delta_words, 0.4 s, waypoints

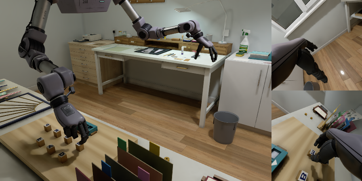R -226 447 634, 0 100 0, 79 0 -61, 33, tips 15 23 125, 23 71 125, 5 71 125, -11 40 66, -27 37 59. L 430 322 1275, 0 100 0, -79 0 61, 96, tips 15 12 123, 26 -105 124, 5 -106 125, -16 -106 122, -40 -102 103. Base. Camera 530, -1 38 92, 100 3 0

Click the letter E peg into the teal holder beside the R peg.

R down 18 away 1 tipaway 0 close 7t500507498i500498499m500497499r500500499l500500499 L right 0
